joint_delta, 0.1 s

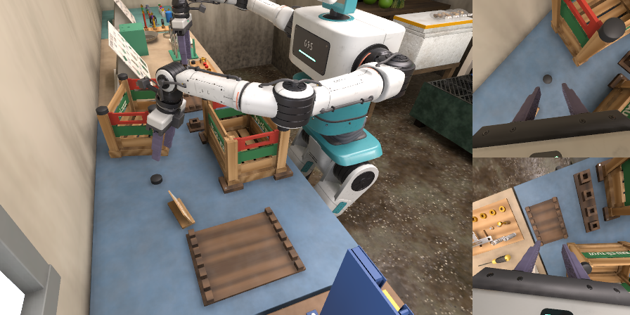R joints 117 68 -105 87 -81 100 43, 458 -450 219, 0 0 -100, 43 90 0, 56. L joints 91 14 -89 61 88 -74 9, 636 45 132, 23 -19 -95, -62 -79 1, 56. Torso joints 341. Base. Camera 632 772 667, -24 -73 -64, -95 31 -1

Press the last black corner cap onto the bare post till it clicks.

R498501499501500497500500 L456451477404479570502500 T502 B500500500
